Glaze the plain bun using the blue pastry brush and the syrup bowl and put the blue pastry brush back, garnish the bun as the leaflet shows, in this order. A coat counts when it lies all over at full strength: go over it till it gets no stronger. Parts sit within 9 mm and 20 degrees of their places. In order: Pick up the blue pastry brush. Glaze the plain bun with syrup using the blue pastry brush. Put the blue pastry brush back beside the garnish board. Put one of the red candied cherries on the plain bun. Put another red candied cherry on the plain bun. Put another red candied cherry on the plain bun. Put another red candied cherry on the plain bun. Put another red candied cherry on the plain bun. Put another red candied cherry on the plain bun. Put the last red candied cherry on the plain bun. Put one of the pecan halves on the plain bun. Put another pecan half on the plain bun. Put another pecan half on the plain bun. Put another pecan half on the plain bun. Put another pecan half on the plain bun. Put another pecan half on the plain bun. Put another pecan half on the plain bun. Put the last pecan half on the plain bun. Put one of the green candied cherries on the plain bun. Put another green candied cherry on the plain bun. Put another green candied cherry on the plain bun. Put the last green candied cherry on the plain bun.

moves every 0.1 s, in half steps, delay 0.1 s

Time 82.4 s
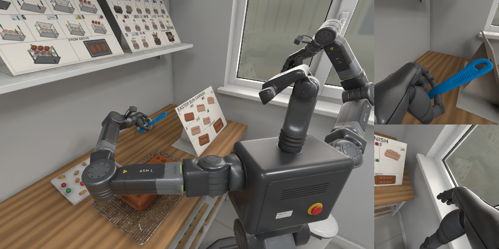C531 R622565467500600500481500598096t515488623i521606624m504606625r487607622l472604602e677574426 L449628450565573522512519403006t517468607i518440607m507455563r490457556l478458551e437606341

L535492398491534501500
L535492398492532503500
L535494398492532506500
L535494398492534506500
L536494397492534506500
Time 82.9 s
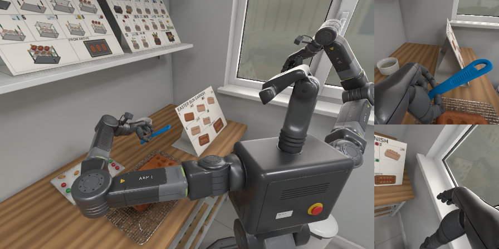C531 R622565466500600500481500598096t515488623i521606624m504606625r487607622l472604602e677574426 L458627422565576498484511402006t517468607i518440607m507455563r490457556l478458551e440602325

L535496398492532506500
L535498398492532506500
L536504400492532506500e522492452
L531528416494528505500
L523552436495522504500
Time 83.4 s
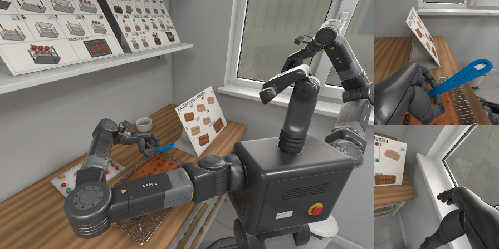C531 R622565466500600500481500598096t515488623i521606624m504606625r487607622l472604602e677574426 L467627394557578475457503410006t517468607i518440607m507455563r490457556l478458551e445597311

L513556466498514501500
L506542488
L514522492
L529506486
L548498475
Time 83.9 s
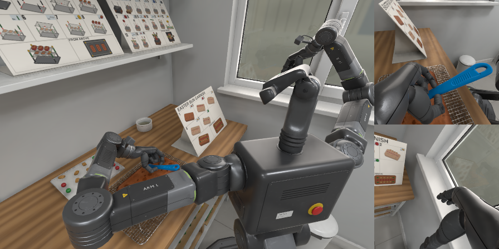C531 R622565466500600500481500598096t515488623i521606624m504606625r487607622l472604602e677574426 L470638385553579468448501415006t517468607i518440607m507455563r490457556l478458551e448596306

L563498467
L569498462
L567498463
R501500502 L553498471
L536498481
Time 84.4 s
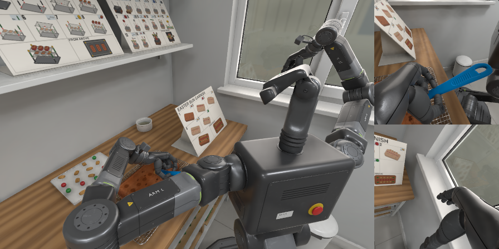C531 R622565466500600500481500598096t515488623i521606624m504606625r487607622l472604602e677574426 L486638376553579468448501415006t517468607i518440607m507455563r490457556l478458551e455593297

L520498490
hold
hold
hold
hold
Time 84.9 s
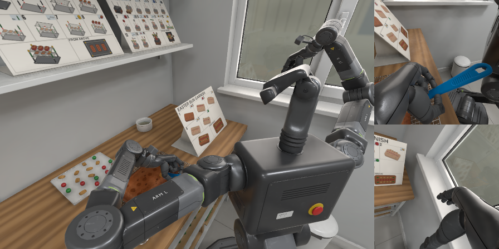C531 R622565466500600500481500598096t515488623i521606624m504606625r487607622l472604602e677574426 L491638373553579468448501415006t517468607i518440607m507455563r490457556l478458551e458592293

hold
L499500506
L500500507
hold
hold
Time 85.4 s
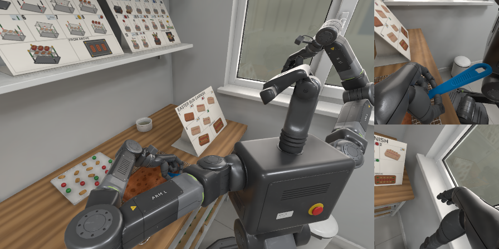C531 R622565466500600500481500598096t515488623i521606624m504606625r487607622l472604602e677574426 L491639374553579468448501415006t517468607i518440607m507455563r490457556l478458551e457592294

hold
L493498490
L484498482
L477498492
L471500511
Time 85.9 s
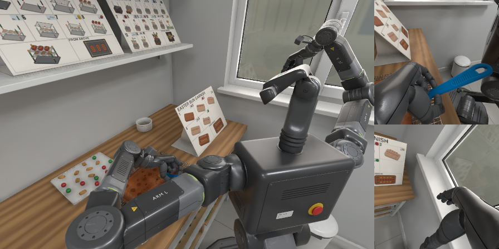C531 R622565466500600500481500598096t515488623i521606624m504606625r487607622l472604602e677574426 L489638372553579468448501415006t517468607i518440607m507455563r490457556l478458551e459592292

L455500530
L442500539
L436498544498500501500
L436498541
L449498535
